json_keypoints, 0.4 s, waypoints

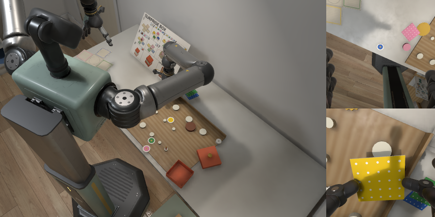R 535 -177 95, -1 1 -100, 100 7 0, 57, tips 0 -39 136, 23 78 145, 0 36 137, -23 78 145. L 449 184 396, 0 0 -100, 0 -100 0, 126, tips 0 76 145, 23 -74 147, 0 -74 147, -23 -74 147. Base. Camera -320 -580 1252, 51 26 -82, 46 -89 1
{"right": {"points": [536.0, -178.1, 214.6, 496.9, -179.9, 94.7, 573.9, -174.6, 94.4], "thumb": [0.0, -38.6, 135.7], "index": [23.0, 78.3, 144.6], "middle": [0.0, 36.2, 137.0], "ring": [-23.0, 78.4, 144.9]}, "left": {"points": [449.3, 183.6, 515.9, 448.8, 110.6, 395.9, 448.8, 256.7, 396.0], "thumb": [0.0, 75.7, 144.9], "index": [23.0, -74.1, 146.5], "middle": [0.0, -74.1, 146.5], "ring": [-23.0, -74.1, 146.5]}, "base": [0.0, 0.0, 0.000]}

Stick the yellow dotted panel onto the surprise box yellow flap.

{"right": {"points": [520.7, -65.9, 216.8, 488.9, -66.8, 96.9, 551.2, -62.4, 96.7], "thumb": [0.0, -30.6, 133.9], "index": [23.0, 78.3, 144.5], "middle": [0.0, 25.6, 134.0], "ring": [-23.0, 78.0, 145.1]}, "left": {"points": [449.2, 185.1, 516.0, 449.0, 112.0, 396.0, 448.9, 258.1, 395.9]}, "base": [0.1, 0.0, 0.000]}
